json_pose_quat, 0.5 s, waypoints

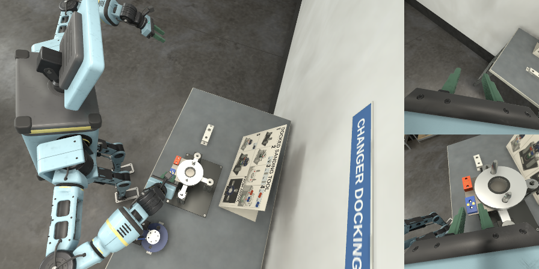R 358 -358 177, 45 54 -71, 76 -65 -1, 29. L 532 391 268, 72 -14 -68, -19 -98 0, 50. Base. Camera 330 -643 1154, 21 40 -89, 94 -33 8
{"right": {"position": [0.358, -0.358, 0.177], "rotation": [0.164, -0.840, -0.386, -0.343], "gripper": 0.029}, "left": {"position": [0.532, 0.391, 0.268], "rotation": [0.040, 0.912, -0.087, 0.399], "gripper": 0.050}, "base": [0.000, 0.000, 0.000]}

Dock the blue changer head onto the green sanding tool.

{"right": {"position": [0.329, -0.364, 0.243]}}
